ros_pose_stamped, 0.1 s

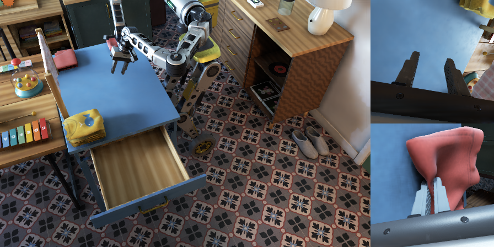R 350 -278 801, -2 -58 -82, -3 -81 58, 7. L 470 149 961, 42 -2 -91, 91 -3 42, 42. Base. Camera 680 1362 1949, -28 -59 -76, -90 43 0
right_pose: {position: {x: 0.3502, y: -0.2778, z: 0.8005}, orientation: {x: 0.953, y: -0.018, z: -0.007, w: 0.304}}
right_gripper: {position: 0.0074}
left_pose: {position: {x: 0.4700, y: 0.1486, z: 0.9612}, orientation: {x: 0.702, y: 0.679, z: 0.149, w: 0.156}}
left_gripper: {position: 0.0424}
base: {forward: 0.0000, left: 0.0000, turn_left: 0.000}

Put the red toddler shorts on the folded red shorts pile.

right_pose: {position: {x: 0.3502, y: -0.2792, z: 0.8062}, orientation: {x: 0.957, y: -0.018, z: -0.006, w: 0.288}}
right_gripper: {position: 0.0040}
left_pose: {position: {x: 0.4702, y: 0.1484, z: 0.9612}, orientation: {x: 0.702, y: 0.679, z: 0.149, w: 0.156}}
